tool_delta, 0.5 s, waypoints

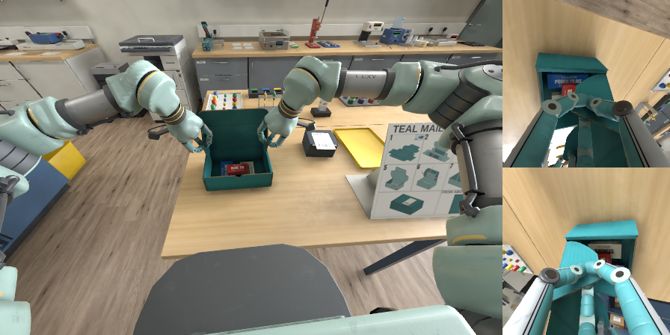R 59 347 463, -25 91 33, -58 13 -80, 0, tips 0 -5 145, 7 1 145, -7 7 146. L -162 347 441, 18 91 37, -73 -13 68, 0, tips 0 5 145, 7 -1 145, -7 -7 146. Base. Head -6 46. Camera 511, 0 72 70, 100 0 0

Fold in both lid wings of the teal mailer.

R528517520510482478527t500522485i471487475m526481477 L528482520489482522527t500478485i471513476m528519475 B500500500
